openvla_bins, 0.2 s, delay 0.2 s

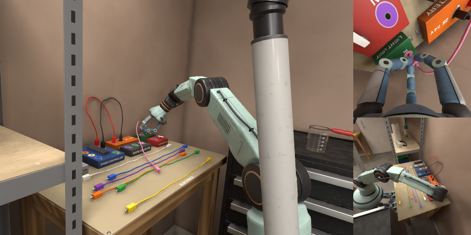R -168 62 1200, -69 71 16, -72 -69 -9, 9, tips 0 -7 143, 14 6 146, -14 4 146. Base. Camera 356, 8 -98 -19

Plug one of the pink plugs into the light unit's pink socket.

128 127 128 128 128 127 44 128 126 129 128 128 128 129 128 128 128 128 128
